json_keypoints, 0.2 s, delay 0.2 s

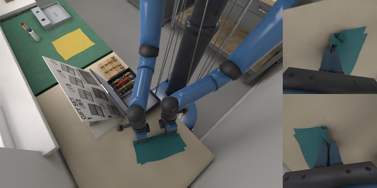R 515 -106 18, 25 18 -95, -77 -56 -31, 8. L 430 11 18, 25 18 -95, 77 56 31, 2. Base. Camera 607 -51 754, -41 -19 -89, -36 93 -3
{"right": {"points": [484.9, -127.7, 131.8, 525.4, -97.7, 22.0, 503.8, -113.4, 13.4]}, "left": {"points": [400.0, -11.6, 132.3, 438.2, 16.7, 21.6, 421.3, 4.5, 14.8]}, "base": [0.0, 0.0, 0.000]}

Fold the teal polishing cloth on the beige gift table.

{"right": {"points": [485.1, -127.5, 131.5, 530.2, -94.3, 23.5, 499.4, -116.7, 11.2]}, "left": {"points": [400.3, -11.7, 132.9, 445.4, 21.7, 25.0, 414.6, -0.4, 12.7]}, "base": [0.0, 0.1, 0.000]}
